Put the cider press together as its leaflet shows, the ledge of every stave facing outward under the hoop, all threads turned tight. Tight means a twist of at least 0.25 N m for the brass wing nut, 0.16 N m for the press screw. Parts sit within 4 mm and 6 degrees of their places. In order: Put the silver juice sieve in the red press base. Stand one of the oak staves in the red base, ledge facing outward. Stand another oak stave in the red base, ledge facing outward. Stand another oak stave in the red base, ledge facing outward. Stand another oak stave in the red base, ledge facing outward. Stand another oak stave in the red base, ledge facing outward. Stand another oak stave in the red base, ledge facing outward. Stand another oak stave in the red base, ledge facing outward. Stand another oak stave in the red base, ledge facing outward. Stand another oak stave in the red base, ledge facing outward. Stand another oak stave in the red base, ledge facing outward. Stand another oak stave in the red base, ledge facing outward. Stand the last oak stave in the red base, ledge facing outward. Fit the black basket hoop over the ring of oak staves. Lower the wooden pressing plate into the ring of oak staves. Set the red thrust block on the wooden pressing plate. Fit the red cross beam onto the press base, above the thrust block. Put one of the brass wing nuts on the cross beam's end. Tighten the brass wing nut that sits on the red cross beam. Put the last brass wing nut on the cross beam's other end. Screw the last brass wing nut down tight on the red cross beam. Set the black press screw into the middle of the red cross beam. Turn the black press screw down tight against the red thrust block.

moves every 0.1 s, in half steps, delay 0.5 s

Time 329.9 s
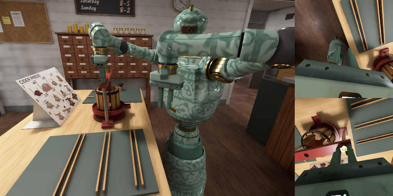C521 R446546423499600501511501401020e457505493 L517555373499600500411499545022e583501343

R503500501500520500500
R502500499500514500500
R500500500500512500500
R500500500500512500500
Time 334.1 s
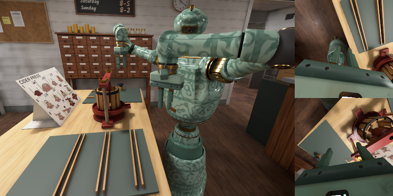C521 R456541501499600501471501404076e469513570 L517555373499600500411499545022e583501343

R471554611
R471552611500500500500
R471552611e557522523
R473552610e547522515
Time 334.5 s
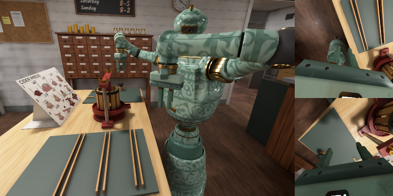C521 R450553525500600501472501404076e485525586 L517555373499600500411499545022e584501343

R470554609e538518511
R470554609503498501500e530508509
R476552599e519508504
R482552571
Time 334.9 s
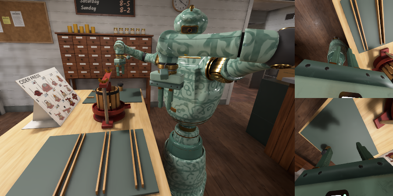C521 R444564550501600500472500404076e500531593 L517555373499600500411499545022e583501343

R488542541
R495522518
hold
hold
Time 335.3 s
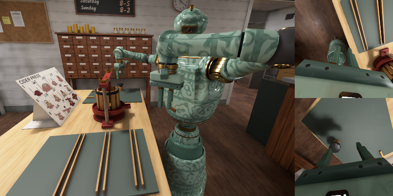C521 R438576573502600500473501404076e506534595 L517555373499600500411499545022e583500343

hold
hold
R498520501
R499542503501502502500
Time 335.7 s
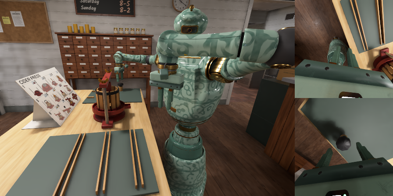C521 R436584581501600501473501404076e507535595 L517555373499600500411499545022e583500343

R499546503
R500538500
R500522500e501516497
Re502510499
R500500500498500501500
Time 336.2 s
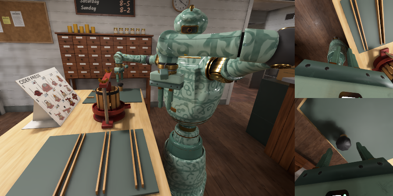C521 R436588581501600502473502404076e507536595 L517555373499600500411499545022e583500343

R502500499500500500460
R500498500500500500460
R501498502500500500460
R500500500500500500490
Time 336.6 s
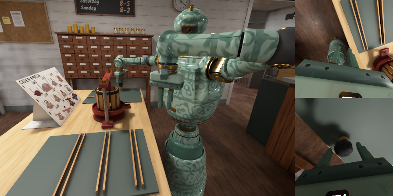C521 R436594581500600502472502404076e507538595 L517555373499600500411499545022e583500343

R502500499500500500490
R502498499500500500490
hold
hold
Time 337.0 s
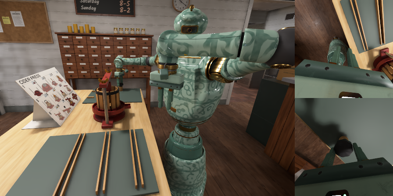C521 R436594581500600501472502404053e507538595 L517555373499600500411499545022e583500343

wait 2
R500466500
R501430502
R502406499500498500500
R503398491500492500500e488476500
R508406461500472500500
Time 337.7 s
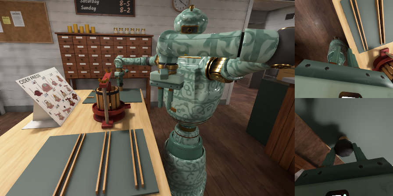C521 R436593581501600502472502404053e507538595 L517555373499600500411499545022e583500343

R512420430499450498500
R517438404501432497500
R519452388502420499500
R521458384499416498500e453488483
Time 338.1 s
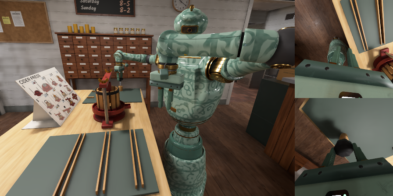C521 R436575581500600501475501403053e506533595 L517555373499600500411499545022e583500343

R523458383499416498500
R521458382499416498500
R521460382499414498500
R521458382499414498500
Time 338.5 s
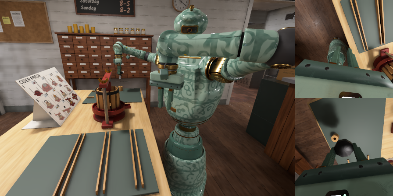C521 R439561561499600502522502403053e501527594 L517555373499600500411499545022e583500343

R521458382499414498500
R521458382497416499500
R521458382498416501500e424468423
R521458384500416500500e434454416 Le501496502
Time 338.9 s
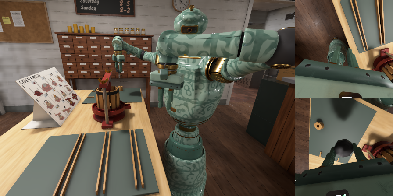C521 R443552536500600502576501435053e487524587 L517555373499600500411499545022e583501343

R521458389500418500500e446450416
R513466413497436499500
R507476436497454499500
R501482454500466500500
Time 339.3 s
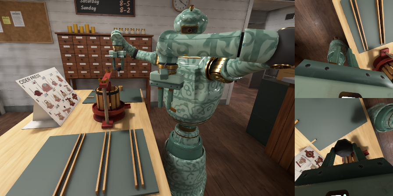C521 R448544510499600501600501494053e469519572 L517555373499600500411499545022e583500343

R494482454500466500500
R482474431498450501500
R473464406498430501500
R468460395500420500500
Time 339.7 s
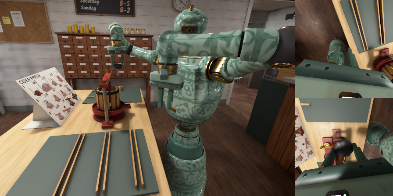C521 R451537490500600501591500542053e460510556 L517555373499600500411499545022e583500343

R468462395499422503500
R475484421498442504500
R486504452498464501500
R491508479498482501500
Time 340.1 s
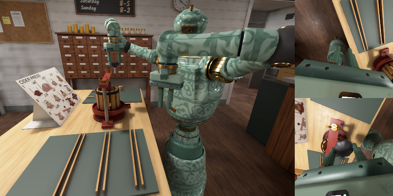C521 R447531475500600501568499573053e456503542 L517555373499600500411499545022e583500343

R497502495498494501500
hold
hold
hold
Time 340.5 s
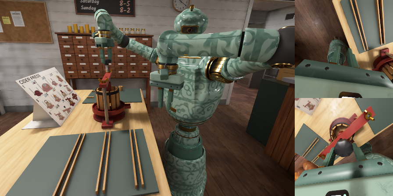C521 R441528458500600501530499595053e456496525 L517555373499600500411499545022e583500343

R501500502
R503502501
R503506498
R502508499
R503508501
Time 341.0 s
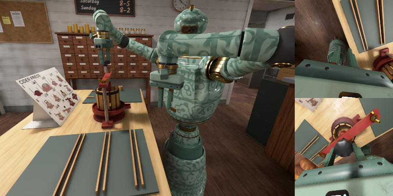C521 R441528457499600500527500596053e456496524 L517555373499600500411499545022e584500343

R501510502
R501510502
R500508500
R500508500
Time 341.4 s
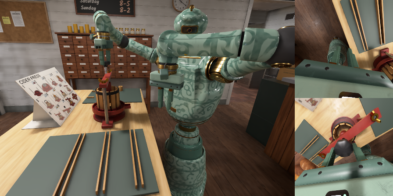C521 R441529457499600500527500596053e455497524 L517555373499600500411499545022e584500343

R501508502
R501508502
R503510501
R502510499
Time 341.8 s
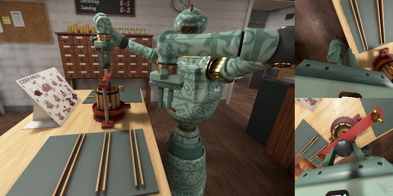C521 R441532457499600500527500596053e455498525 L517555373499600500411499545022e584500343

R500508500
R501506502e495512496
R501504502e496510498
R501498502
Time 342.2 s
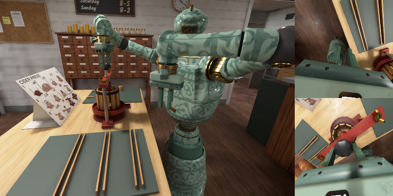C521 R441534457499600500527500596053e454500525 L517555373499600500411499545022e584500343

hold
hold
hold
hold
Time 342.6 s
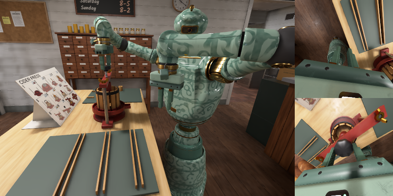C521 R441535457499600500527500596053e454502525 L517555373499600500411499545022e584500343

hold
R501500502
R501500502500508500500
R501500502500548500500
R499500503500590500500
R499502503500606500500
R500502504500610500500
R502502503500612500500
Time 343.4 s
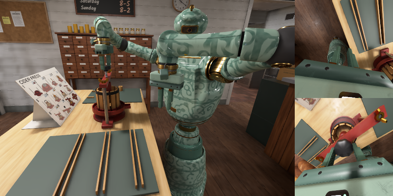C521 R441535457499600500530500596053e454502525 L517555373499600500411499545022e584500343

R502502503500612500500
R503502505499612498500e497506499
R503502505500612500500e499498503
R503502505500612500500
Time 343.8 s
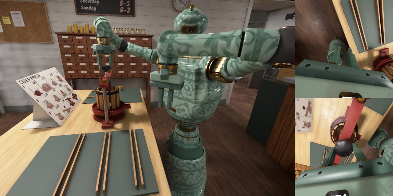C521 R441536456499600501587500550053e453504524 L517555372499600500411499545022e584500343

R506502506500612500500e498500501
R506502506500612500500e500498504
R508502505501612497500e499502498
R508502505501612497500e499502503
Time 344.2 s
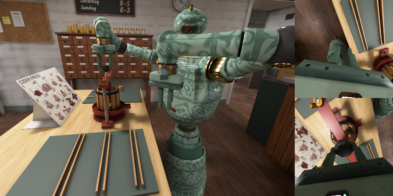C521 R440536456499600500594501467053e452506523 L517555373499600500411499545022e584500343

R508502502499612498500e499498503
R508502502499610498500
R508502502499610498500e498504501
R507502500499612498500
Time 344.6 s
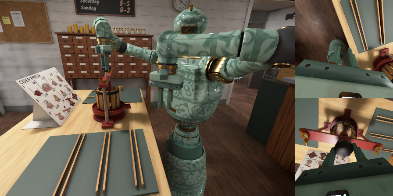C521 R440536456499600501537501407053e452506524 L517555373499600500411499545022e583500343

R507502500499612498500e498506501
R507502500497610499500e499498503
R506502498497610499500
R506500498497612499500e497508499
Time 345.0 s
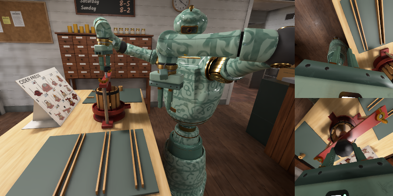C521 R440536457499600501454500411053e452506524 L516555373499600500411499545022e583500343

R505500497497612499500e499502503
R503500498498610501500
R503502498500602500515
R503502498500564500500
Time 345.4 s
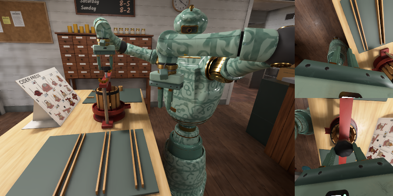C521 R440536457499600501403500476053e452506524 L517555373499600500411499545022e583500343

R502500499500522500500
hold
R501498502498492501500
R500500500498450501500
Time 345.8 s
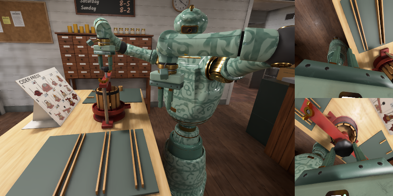C521 R441537457500600501420499560068e452508523 L517555373499600500411499545022e584500343

R500500500500408500500
R501498502500390500500
R503498501500386500500
R503500501500384500500
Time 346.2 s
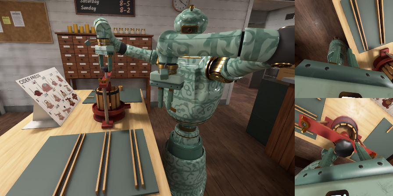C521 R441537457500600501421499562068e452508523 L517555373499600500411499545022e584500343

R500498500500386500500
R500498500500386500500
R500498500498386501500
R501498502498386501500
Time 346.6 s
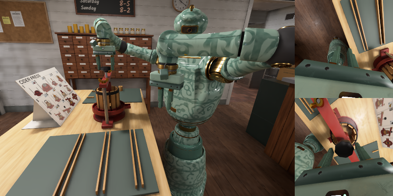C521 R441537457500600501401500488068e453504525 L517555373499600500411499545022e584500343

R501498502501386502500
R501500502501386502500
R502498499500386500500
R502498499500386500500
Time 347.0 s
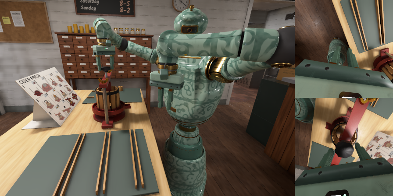C521 R441537457500600501446500416068e454500525 L517555373499600500411499545022e584500343

R501498502500386500500
R501500502500386500500
R500500500500388500500
R500500500500386500500
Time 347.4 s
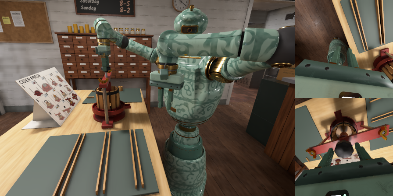C521 R441537457499600501530501405068e456497526 L517555373499600500411499545022e584500343

R500498500500386500500
R503498501500386500500
R503498501500386500500
R501498502500386500500
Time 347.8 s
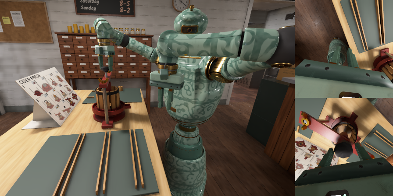C521 R441537457499600501592501462068e457494526 L517555373499600500411499545022e584500343

R500498500500386500500
R500500500500386500500
R501498502500386500500
R501498502500386500500
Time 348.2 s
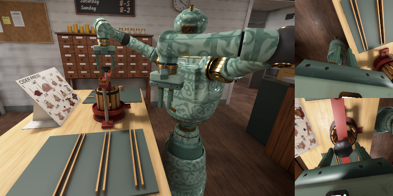C521 R441537457499600501588500547068e458492527 L517555373499600500411499545022e584500343

R500500500500394500500
R502500499500434500500
R501498502500478500500
R501498502
